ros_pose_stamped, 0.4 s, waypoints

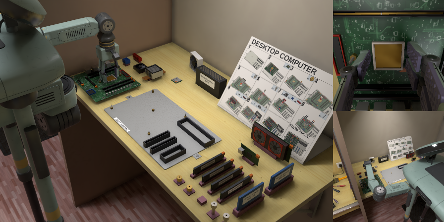R 588 331 881, 0 0 -100, -100 1 0, 52. Base. Camera -71 -976 1761, 48 65 -60, 80 -59 0
pose: {position: {x: 0.5881, y: 0.3313, z: 0.8815}, orientation: {x: -0.703, y: 0.711, z: 0.001, w: 0.002}}
gripper: {position: 0.0521}
base: {forward: 0.0000, left: 0.0000, turn_left: 0.000}

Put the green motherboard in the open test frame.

pose: {position: {x: 0.5888, y: 0.3316, z: 0.8808}, orientation: {x: -0.703, y: 0.711, z: 0.000, w: 0.003}}
gripper: {position: 0.0339}
base: {forward: -0.0002, left: 0.0001, turn_left: 0.000}
